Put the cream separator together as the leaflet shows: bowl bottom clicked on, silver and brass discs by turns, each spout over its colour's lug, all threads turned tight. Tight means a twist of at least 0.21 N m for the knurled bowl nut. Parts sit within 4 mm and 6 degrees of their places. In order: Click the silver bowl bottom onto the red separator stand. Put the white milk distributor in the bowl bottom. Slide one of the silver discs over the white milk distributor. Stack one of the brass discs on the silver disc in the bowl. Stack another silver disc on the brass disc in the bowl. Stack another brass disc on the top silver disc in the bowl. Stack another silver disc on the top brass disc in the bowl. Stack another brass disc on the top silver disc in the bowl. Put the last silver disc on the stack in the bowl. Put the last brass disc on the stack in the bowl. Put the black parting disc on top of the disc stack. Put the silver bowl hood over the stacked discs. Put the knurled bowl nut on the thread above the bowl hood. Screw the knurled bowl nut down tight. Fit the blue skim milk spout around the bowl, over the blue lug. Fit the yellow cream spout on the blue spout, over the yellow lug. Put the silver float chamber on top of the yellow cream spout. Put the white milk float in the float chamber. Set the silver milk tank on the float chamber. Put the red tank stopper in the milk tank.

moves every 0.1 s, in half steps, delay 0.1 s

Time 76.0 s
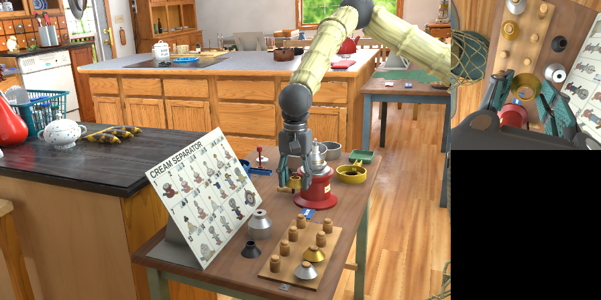C519 R541617518498600500410499545054e610511609

R544458594e577484576
R543458592e578488573
R541460593e581490569
R542462595e585494568
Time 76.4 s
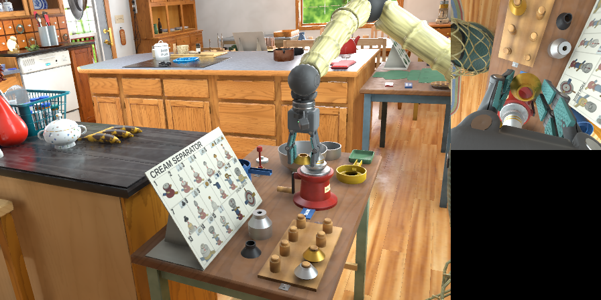C519 R550608538498600500410499545054e628508625

R542464595501500497500e585498565
R544468594e586504562
R541478591e582510558
R538494582e569514551
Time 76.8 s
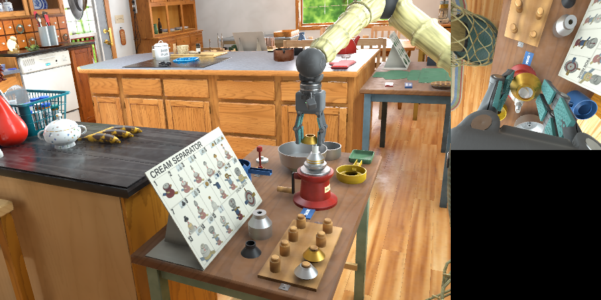C519 R560600558499600499410499545054e647509639

R526514557e542516535
R512528530
R503522510
R501508502
